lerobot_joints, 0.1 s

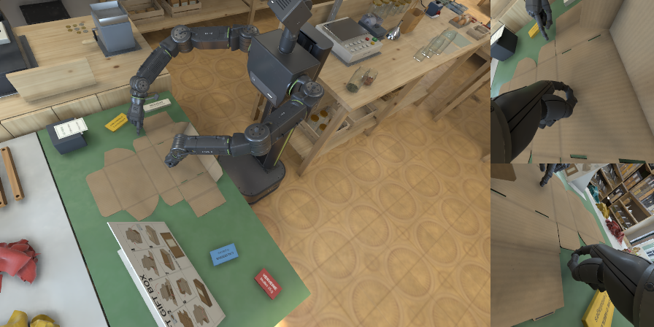R joints 80 42 -106 61 121 -32 -49, 644 -260 10, 9 -4 -100, 66 75 3, 0, tips 28 66 79, 24 92 102, 4 34 53, -8 32 49, -18 31 46. L joints 84 14 -106 57 102 -57 -24, 596 51 28, -15 31 -94, -41 85 34, 0, tips 28 -65 80, 24 -92 102, 4 -34 54, -8 -31 49, -19 -32 46. Torso joints 692. Base. Camera 842 604 1036, -43 -34 -84, -79 59 16
{"right_j1.pos": 79.6, "right_j2.pos": 42.0, "right_j3.pos": -106.0, "right_j4.pos": 61.2, "right_j5.pos": 120.7, "right_j6.pos": -32.3, "right_j7.pos": -48.8, "right_grip.pos": 0, "right_thumb_x.pos": 27.8, "right_thumb_y.pos": 65.6, "right_thumb_z.pos": 79.2, "right_index_x.pos": 23.8, "right_index_y.pos": 92.0, "right_index_z.pos": 102.3, "right_middle_x.pos": 4.2, "right_middle_y.pos": 34.3, "right_middle_z.pos": 53.4, "right_ring_x.pos": -8.4, "right_ring_y.pos": 31.7, "right_ring_z.pos": 49.4, "right_little_x.pos": -18.3, "right_little_y.pos": 31.4, "right_little_z.pos": 46.1, "left_j1.pos": 84.0, "left_j2.pos": 13.6, "left_j3.pos": -105.7, "left_j4.pos": 56.9, "left_j5.pos": 101.8, "left_j6.pos": -56.8, "left_j7.pos": -24.0, "left_grip.pos": 0, "left_thumb_x.pos": 27.9, "left_thumb_y.pos": -65.3, "left_thumb_z.pos": 79.8, "left_index_x.pos": 24.1, "left_index_y.pos": -92.1, "left_index_z.pos": 101.6, "left_middle_x.pos": 4.5, "left_middle_y.pos": -33.7, "left_middle_z.pos": 53.7, "left_ring_x.pos": -8.2, "left_ring_y.pos": -31.4, "left_ring_z.pos": 49.1, "left_little_x.pos": -18.6, "left_little_y.pos": -31.6, "left_little_z.pos": 45.8, "t1.pos": 692.2, "forward.pos": 0.0, "left.pos": 0.0, "turn_left.pos": 0.0}

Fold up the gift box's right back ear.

{"right_j1.pos": 79.1, "right_j2.pos": 40.7, "right_j3.pos": -106.5, "right_j4.pos": 59.9, "right_j5.pos": 121.6, "right_j6.pos": -31.6, "right_j7.pos": -49.4, "right_grip.pos": 0, "right_thumb_x.pos": 27.8, "right_thumb_y.pos": 65.6, "right_thumb_z.pos": 79.1, "right_index_x.pos": 23.8, "right_index_y.pos": 92.1, "right_index_z.pos": 102.3, "right_middle_x.pos": 4.2, "right_middle_y.pos": 34.3, "right_middle_z.pos": 53.3, "right_ring_x.pos": -8.4, "right_ring_y.pos": 32.0, "right_ring_z.pos": 49.4, "right_little_x.pos": -18.0, "right_little_y.pos": 31.2, "right_little_z.pos": 46.4, "left_j1.pos": 83.3, "left_j2.pos": 11.6, "left_j3.pos": -106.8, "left_j4.pos": 54.1, "left_j5.pos": 101.5, "left_j6.pos": -58.4, "left_j7.pos": -24.4, "left_grip.pos": 0, "left_thumb_x.pos": 27.9, "left_thumb_y.pos": -65.2, "left_thumb_z.pos": 79.8, "left_index_x.pos": 25.1, "left_index_y.pos": -92.6, "left_index_z.pos": 101.4, "left_middle_x.pos": 4.7, "left_middle_y.pos": -33.4, "left_middle_z.pos": 53.9, "left_ring_x.pos": -8.2, "left_ring_y.pos": -31.5, "left_ring_z.pos": 49.0, "left_little_x.pos": -17.9, "left_little_y.pos": -31.5, "left_little_z.pos": 46.6, "t1.pos": 691.3, "forward.pos": 0.1, "left.pos": 0.0, "turn_left.pos": 0.0}
